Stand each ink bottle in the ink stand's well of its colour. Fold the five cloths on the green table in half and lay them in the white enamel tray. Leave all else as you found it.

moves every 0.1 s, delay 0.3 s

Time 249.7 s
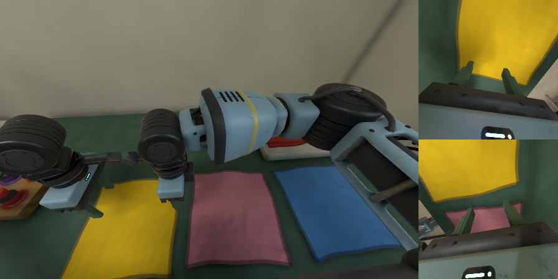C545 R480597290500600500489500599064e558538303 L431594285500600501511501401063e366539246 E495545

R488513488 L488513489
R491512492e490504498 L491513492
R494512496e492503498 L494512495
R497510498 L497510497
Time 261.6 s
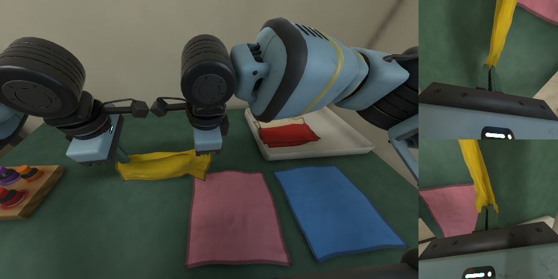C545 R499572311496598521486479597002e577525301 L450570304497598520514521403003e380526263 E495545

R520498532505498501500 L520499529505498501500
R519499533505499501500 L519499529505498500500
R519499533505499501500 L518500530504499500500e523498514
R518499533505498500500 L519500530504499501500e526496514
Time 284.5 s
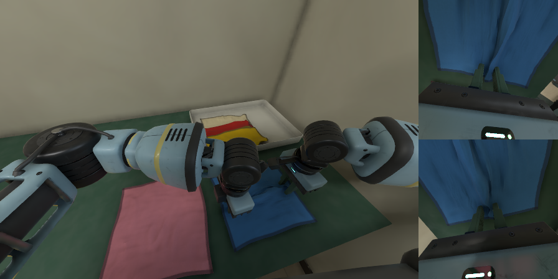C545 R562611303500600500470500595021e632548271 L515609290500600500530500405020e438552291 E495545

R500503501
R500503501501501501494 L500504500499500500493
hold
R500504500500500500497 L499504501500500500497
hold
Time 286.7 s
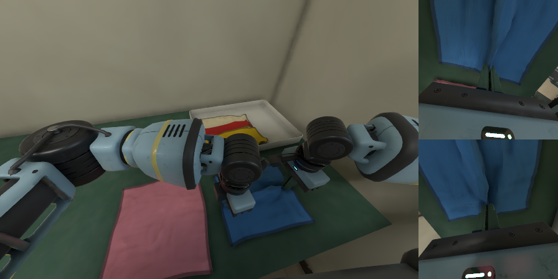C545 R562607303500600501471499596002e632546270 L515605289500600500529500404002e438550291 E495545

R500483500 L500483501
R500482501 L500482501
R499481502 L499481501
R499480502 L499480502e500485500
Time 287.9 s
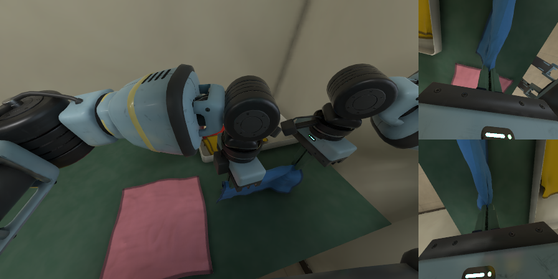C545 R561582307500600501471499596002e631538272 L514580293500600501529501404002e438537291 E495545

R494486531508501502500e492493508 L494486531508501502500
R493486532508501503500 L493486533508501503500
R493486534509500503500 L493486534509500503500
R494488534509500502500 L493488534509500502500
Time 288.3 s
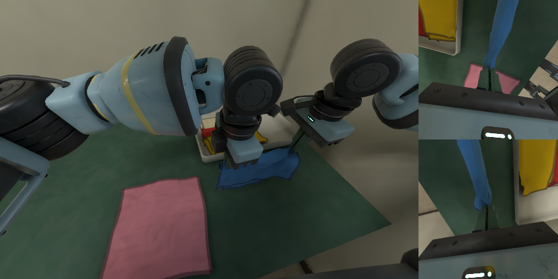C545 R559575317497600509471490595002e628534275 L512573303497600509529510405002e438531290 E495545

R493489534509501502500 L493489535509501502500
R493492535509501502500 L493491536508501502500
R494494536508500502500 L493494536508500502500e502491498
R494497536508500503500 L493497537508500502500
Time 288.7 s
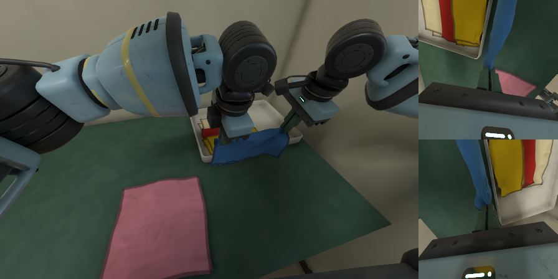C545 R556569332494597522472477593002e624533279 L509567318494597522528523407002e438527289 E495545

R493499537508501503500e489500510 L494499538508500502500
R494500538508501502500e488499510 L494501538508501502500
R494500538508500502500e487500510 L493501538508501502500
R493500538508500502500 L493501538508500502500
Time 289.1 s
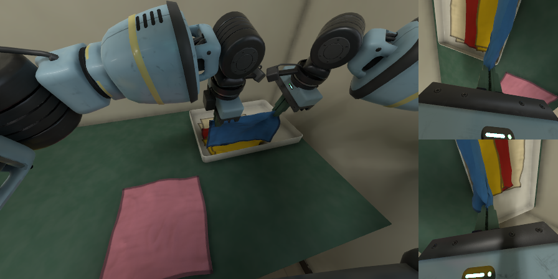C545 R553567347490594533474466590002e619533283 L506565334491594533526534410002e439524289 E495545

R494499538508501502500 L494500538508500502500
R494500536507501502500 L494501537507501502500
R494501535507500502500 L493501536507500502500
R494501533507500502500 L494502532507500502500
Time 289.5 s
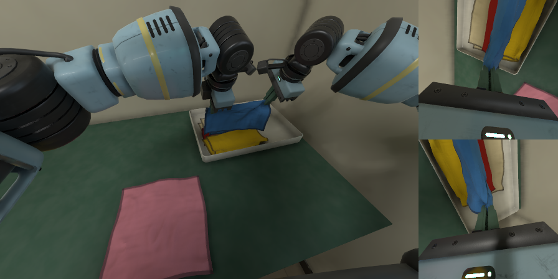C545 R550567364488589543475455586002e613533288 L503564351488589543525545414002e442524289 E495545

R494502530507501502500 L494503529507500502500
R494502526507501502500 L495503526507500502500
R495502523507500502500e491502506 L495503523506500501500e507502500
R495503520506500501500 L495503520506501501500
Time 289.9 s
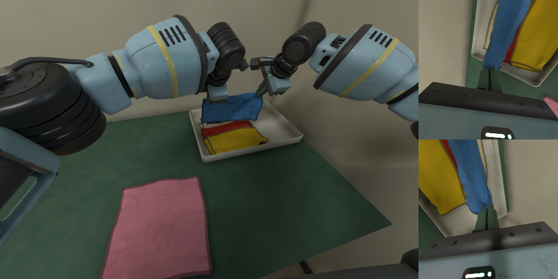C545 R547568379485584552477446581002e606535293 L499565366485584552523554419002e448527289 E495545

R495502518505500501500 L495503518506500501500
R495503515505500501500 L496503515504500501500
R497502513504500501500 L497503513503500501500
R499501509503500501500 L498502508503500501500
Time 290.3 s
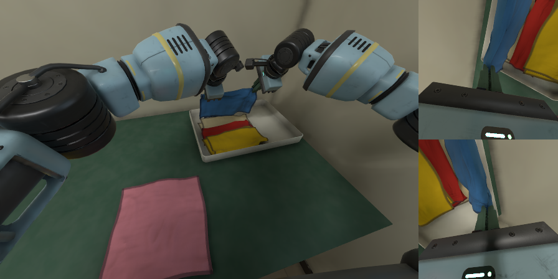C545 R544569389484579559479439576002e601536295 L497566376484579559521562424002e451528289 E495545

R499501505 L499501505
hold
hold
R500500500
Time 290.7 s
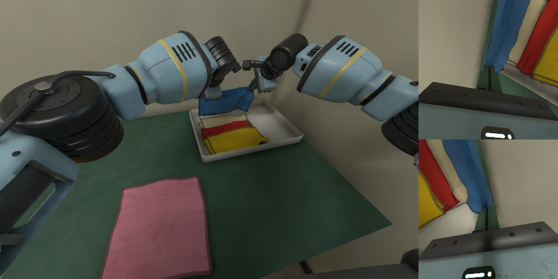C545 R543569393483576563479435573003e598538297 L496567380483576563520565427002e454530289 E495545

hold
hold
hold
hold
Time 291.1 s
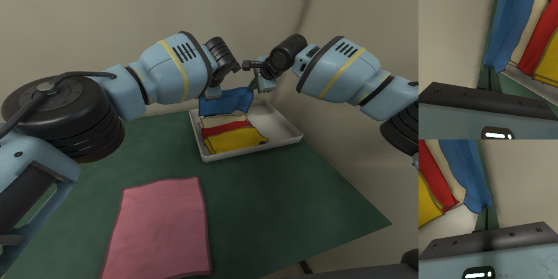C545 R543570394482576563480435573003e598538297 L496567381483576563520565427002e454531289 E495545

hold
hold
hold
hold
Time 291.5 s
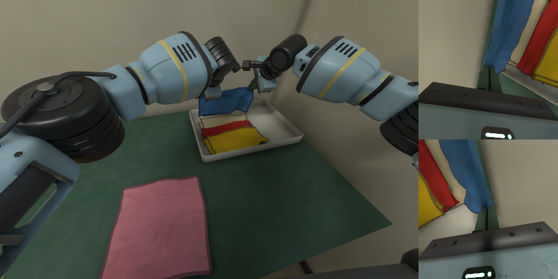C545 R543570394482576563480435573003e598538297 L496567381483576563520565427002e454531289 E495545

hold
hold
hold
hold
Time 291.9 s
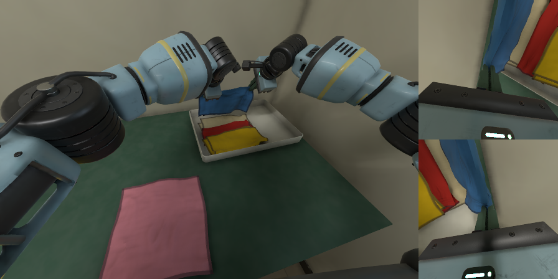C545 R543570394482576563480435573003e598538297 L496567381483576563520565427002e454531289 E495545

hold
hold
hold
hold
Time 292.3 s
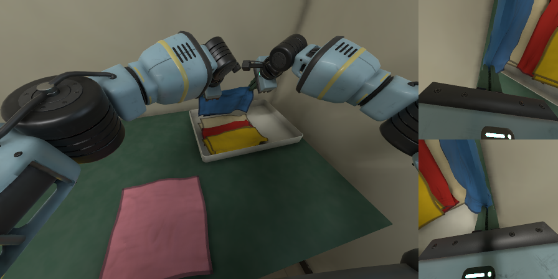C545 R543570394482576563480435573003e598538297 L496567381483576563520565427002e454531289 E495545

hold
hold
hold
R500502500 L500502500
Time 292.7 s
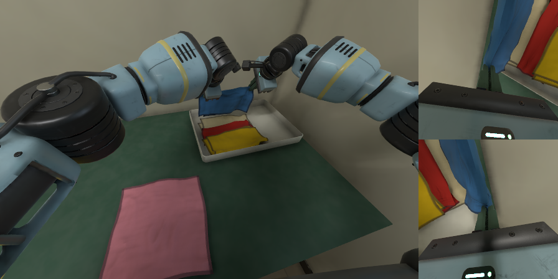C545 R543570394482576563480435573003e598538297 L496567381483576563520565427002e454531289 E495545

R500504500 L500504500
R500508499 L500508500
R500510498 L500511499
R501512498499500500500 L501512497
R502512496 L501512495499500500500
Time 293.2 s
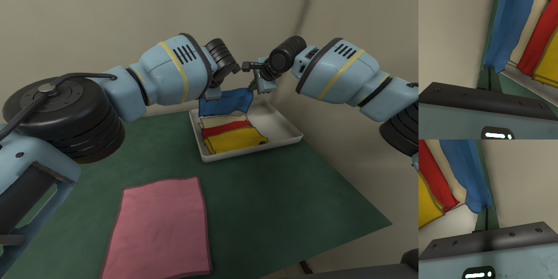C545 R543571394482576563480435573003e598539297 L496568381483576563520565427002e454531289 E495545

R502512494498500499500 L501512494498500499500
R502511493497500499500 L502510493497500499500
R502509491497500499500 L502509491497500499500
R503508490497500499500 L503508489497500500500
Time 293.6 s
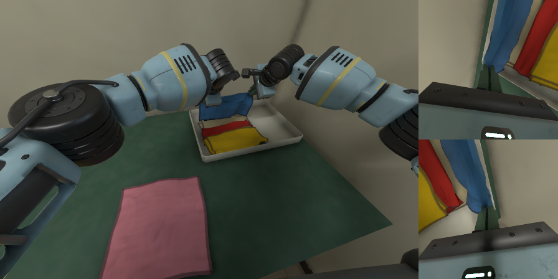C545 R543575393482576562480435573003e599541296 L496573380483576562520565427002e453533289 E495545

R503507489497500499500 L503507489497500500500
R503507489497500499500 L503507489496500499500
R503508489497500499500e506498497 L503507489496500499500
R503508489497500500500 L503507489497500499500
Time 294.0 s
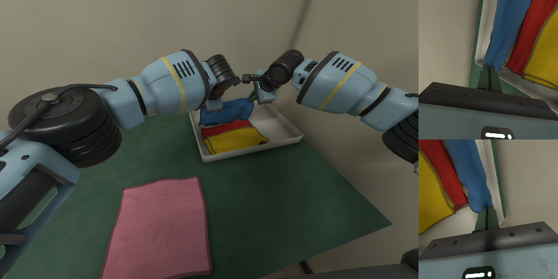C545 R544580388484580558478439577002e601542296 L497577375483579559521561424002e451535290 E495545

R503507489497500500500 L503507489497500499500
R502508489496500499500 L503508489497500499500
R503508489496500499500 L503508489497500499500e496498500
R503508489497500499500 L503508489497500499500e496500500
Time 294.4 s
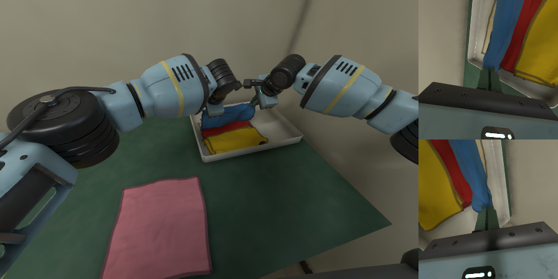C545 R546584383485582555478443579002e604542294 L499581370485582555522557421002e449536290 E495545

R503508489497500499500 L503507489497500499500e497503501
R503508490497500499500 L503508489497500500500e498502500
R503508490 L502508490498500500500
R503508491498500500500 L503508490498500499500
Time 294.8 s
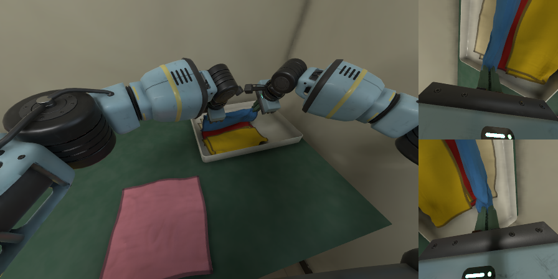C545 R547587379486585551477447582002e606543293 L500584366486585551523553418002e447536290 E495545

R502509490 L502509490498500499500
R502508490498500499500 L502509491498500500500
R503509490498500499500 L502509491498500500500
R503509491498500500500 L503508490498500499500
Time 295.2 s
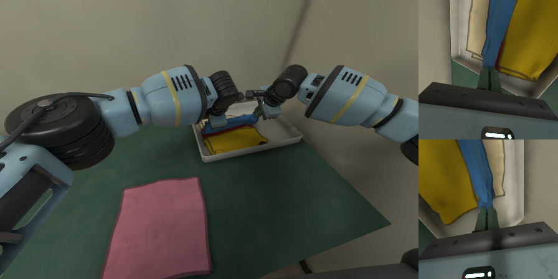C545 R548591374486587548477450584002e609544292 L501588361487587548523550416002e446538291 E495545

R502509491498500500500 L503508490498500499500
R502508490498500499500 L503508489498500500500
R503508489498500499500 L503508490498500500500
R503508489498500500500 L503508490497500499500
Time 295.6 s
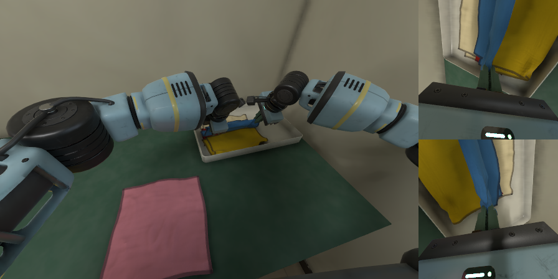C545 R550595370487588546477453585002e611546290 L502592357488588546524547415002e444539291 E495545

R503508489497500500500 L503507489
R503507490497500499500 L503507489498500499500
R502506491498500499500 L502507490498500500500
R502506491498500499500 L502506491498500500500
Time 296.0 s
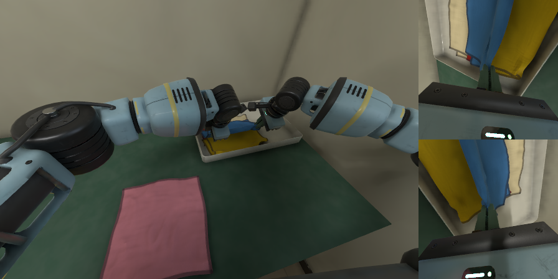C545 R551598365488589543476455586002e613547288 L504596352488590543524544414002e444541291 E495545

R502505492 L502505493498500500500
R502504494499500500500 L502504494
R502503496499500500500 L502502495499500499500
R501502497 L501501497
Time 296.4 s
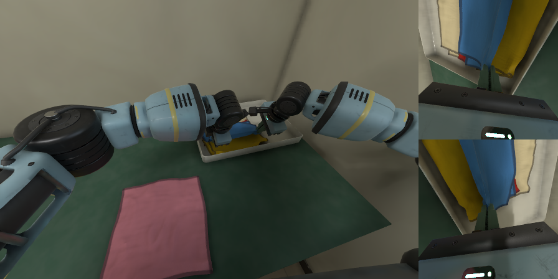C545 R552601361489591540476458588002e615548287 L505599348489591540524542412002e443543291 E495545

hold
hold
hold
R500498500 L500498500
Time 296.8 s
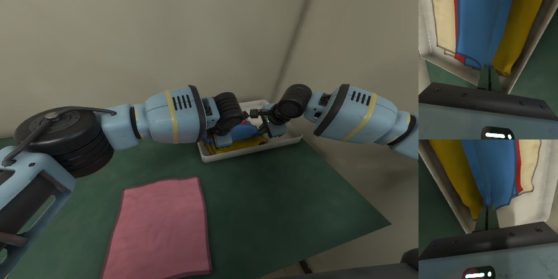C545 R552602359489591539476459588002e616548286 L505599346489591539524541412002e443544291 E495545

R499495500 L500495501
R499490501 L499491501
R499486502 L499487502e500488500
R500483502 L499483502e500487500
R500481502e498490502 L500480502
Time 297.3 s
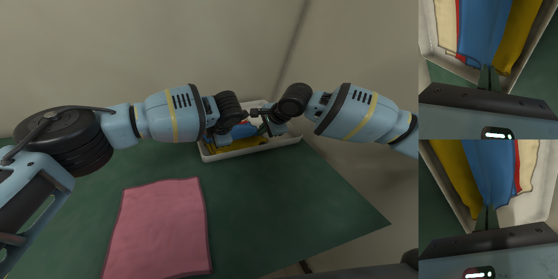C545 R552601359489591539476459588002e616548286 L505598347489591539525541412002e442543291 E495545

R500480502e498488502 L499480502
R499479502 L500480502
R499480501499500500500 L499480502
R500477500 L500477501499500500500
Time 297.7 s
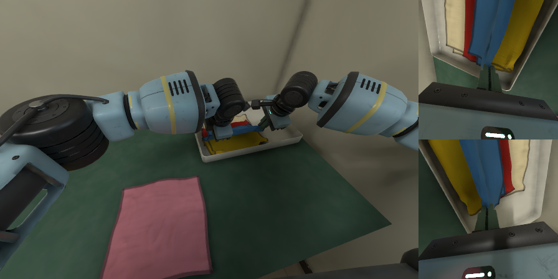C545 R552593361489591539476459588002e616545287 L505590348489591539524541412002e442538291 E495545

R501477498499500500500 L500477499
R501477497498500499500 L501476497498500500500
R500477496 L501478496
R500479493498499499500 L500480494498500500500
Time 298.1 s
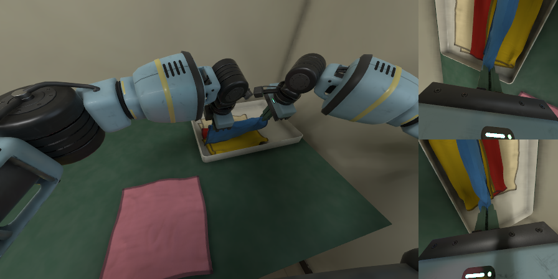C545 R552583361489592539476460588002e615541287 L505581348489592539525540412002e443534290 E495545

R501485487497499499500 L500484488497500499500
R501489482497500499500e506491495 L501488481497499499500
R500494475497500499500 L501493475497499499500e491494499
R501498470496500499500 L501498471496500499500e490494499
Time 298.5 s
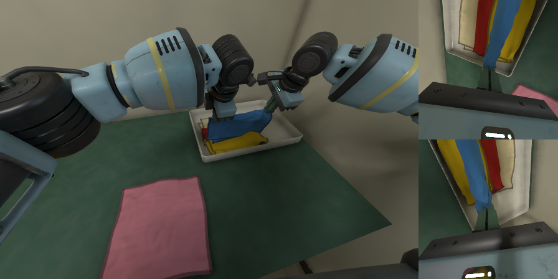C545 R552575359490593536475462589002e615537287 L505572346490593536524538411002e443529290 E495545

R501500469495500499500 L500500469495500499500
R501504470495500499500 L500503470495500499500
R500504474496500499500 L501504474496500499500
R500508477495500499500 L500508477496500499500
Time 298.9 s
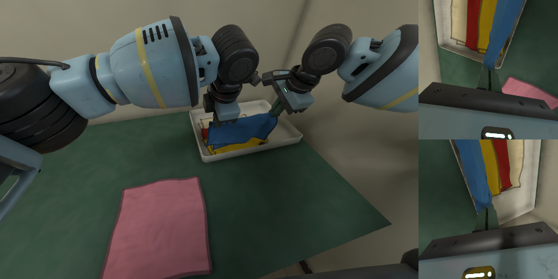C545 R553571347491595531474467591002e618533284 L506569334491595531526532409002e440526289 E495545

R499513483495500499500 L499512482495500499500
R498516488496500499500 L499515488495500499500
R499517490496500499500 L499516490496500499500
R500515490497500499500 L500516489
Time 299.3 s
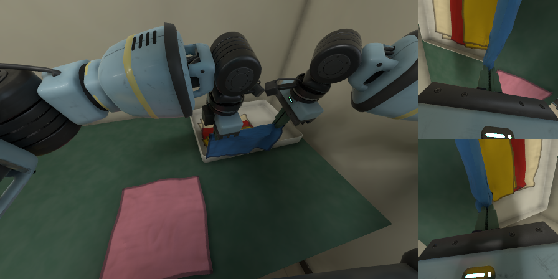C545 R553574336493597525474474593002e621534282 L506571323493596526526526407002e436528290 E495545

R501513489 L501513489498500499500
R502511488499500500500 L503511489
R503511488 L503510488e499501500
R503510488 L503510487e500501500
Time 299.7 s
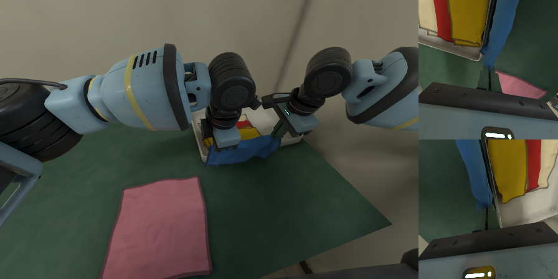C545 R553581331494598521474479594002e622537281 L506578318494598521526522406002e434532290 E495545

R503510488 L504509487
R503511488499500500500 L504511487499500500500
R504512487498500499500 L504512487498500500500
R504512487498500499500 L504512488
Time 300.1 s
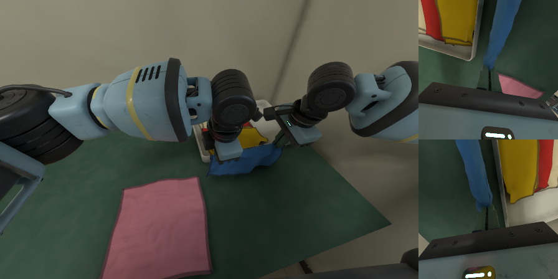C545 R554586326494598520474479594002e625539279 L507583313495598520527521406002e434534290 E495545

R503512487 L503512487498500499500
R503512487498500500500 L503512487
R503512488 L503512487498500500500
R504513488498500499500 L504512487
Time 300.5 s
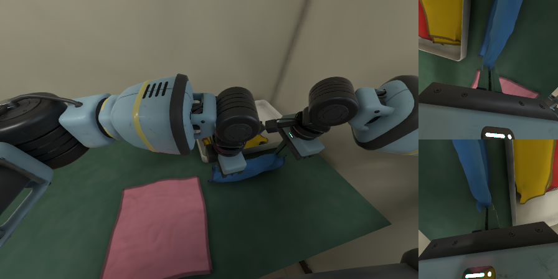C545 R556591320495598518474481595002e628541276 L509588307495598518527519405002e435537291 E495545

R504513487 L504512487498500499500
R504512487498500500500 L503512487
R503512487498500500500 L503512488498500499500
R503512487498500499500 L504512487
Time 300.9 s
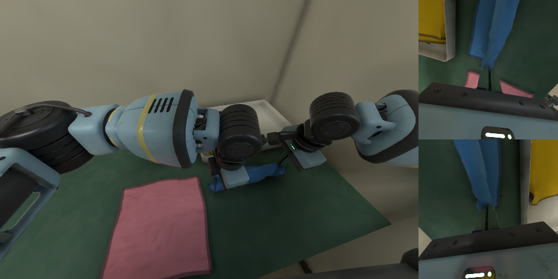C545 R557596314496599516473484595002e630543273 L510594301495599516527516405002e436541291 E495545

R503511488498500499500 L504511487498500500500
R503510489497500499500 L503509488497500500500
R503509488496500499500e503500497 L503509488496501499500
R503508488496500499500e503499497 L503508488496501499500e500505500
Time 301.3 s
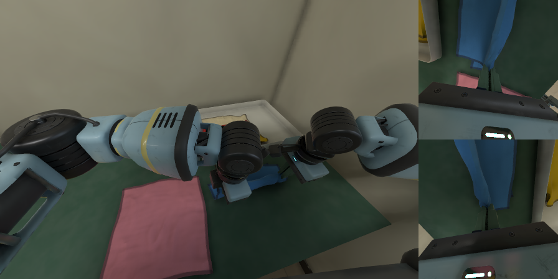C545 R559602309496599513473486595002e632545271 L512599296496599513527514405002e437545291 E495545

R503507489496500499500 L503507489496500499500e501503500
R503507489496500499500 L503506490496499499500
R503507490496500499500 L502506490496500499500
R502506491496500499500 L502506490496500499500
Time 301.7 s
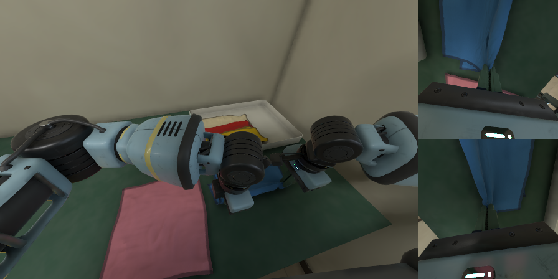C545 R560605304498600508473492596002e633546269 L513603290497600508526508404002e438548291 E495545

R502504492497500499500 L502505492497500499500
R502503493498500499500 L502503493497500499500
R501503495498500500500 L502502495
R501502498498500500500 L501501497
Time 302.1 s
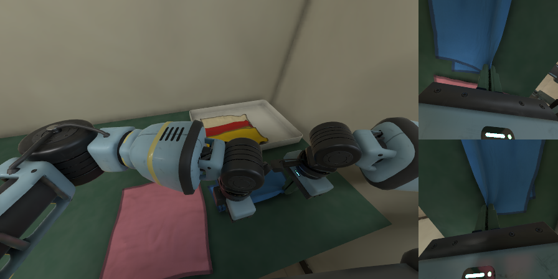C545 R561608299499600502473498596002e633547269 L514605286499600502527502404002e438550291 E495545

R501501499 L500501499
hold
hold
hold
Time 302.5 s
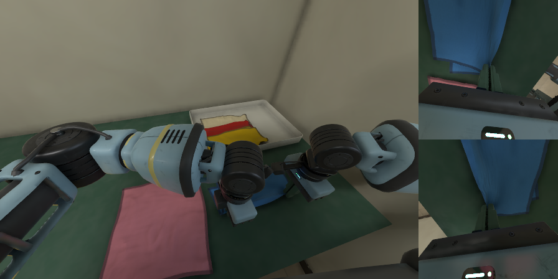C545 R562609298500600500473500596002e634547268 L515606284500600500527500404002e438551290 E495545

L500500503500500500513
L499500506500500500522
L499500507
L499500506500500500510
L500500505
L500500504500500500508
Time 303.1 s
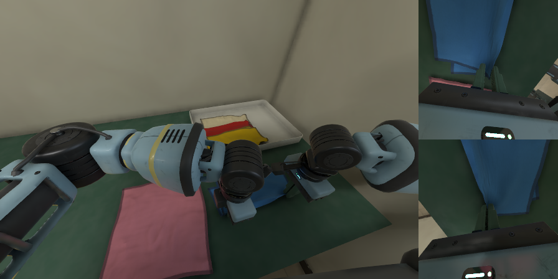C545 R562609297500600500473500596002e634547268 L515606286500600500527500404022e438552290 E495545

L500500504
L499500504
L499502503
L500505501
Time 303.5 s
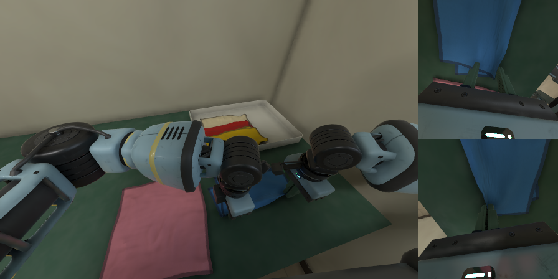C545 R562609297500600500473500596002e634547268 L514606288500600500527500404040e438551290 E495545

L500506500
L500505500
L500505500
L500504500
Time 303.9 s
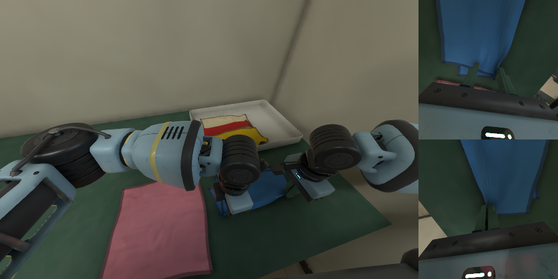C545 R562609297500600500473500596002e634547268 L514607289500600500527500404040e438552290 E495545

L500503500
R500500500
hold
hold
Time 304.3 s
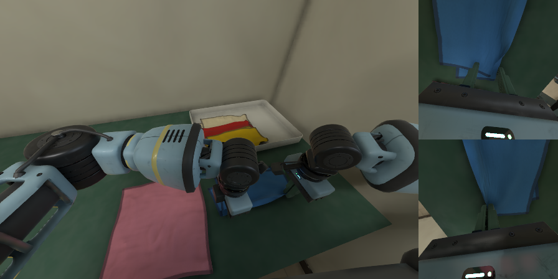C545 R562609297500600500473500596002e634547268 L514609289500600500527500404040e438553290 E495545

L500503499500500500496
L500503498500500500492
L500503498
L500503498500500500497
L500503497
L499503498500500500496
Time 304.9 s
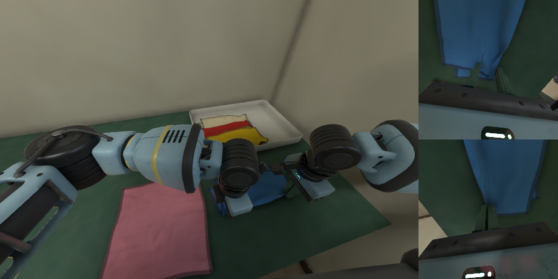C545 R562609297500600500473500596002e634547268 L514609289500600500527500404032e438553290 E495545

L499503498
L499503498500500500496
L499503497
L499503498500500501496
